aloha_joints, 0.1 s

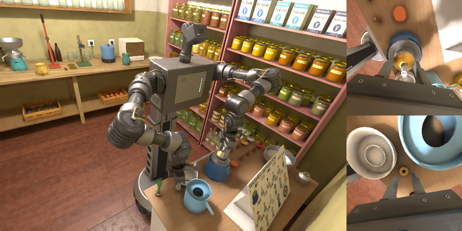R joints 94 43 -121 121 -58 -13 -81, 426 -267 914, 4 9 -99, 90 -43 0, 35. L joints 106 -1 -111 102 -66 11 70, 454 4 1020, 0 0 -100, 85 -53 0, 53. Torso joints 814. Base. Camera 817 -680 1685, -64 54 -55, 59 80 11
[1.846, -0.016, -1.935, 1.781, -1.156, 0.196, 1.224, 0.48, 1.642, 0.745, -2.114, 2.119, -1.010, -0.222, -1.410, 0.32, 0.814, 0.000, 0.000, 0.000]

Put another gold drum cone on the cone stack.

[1.842, -0.015, -1.938, 1.779, -1.154, 0.190, 1.222, 0.46, 1.641, 0.745, -2.114, 2.118, -1.010, -0.221, -1.411, 0.32, 0.814, 0.000, 0.000, 0.000]
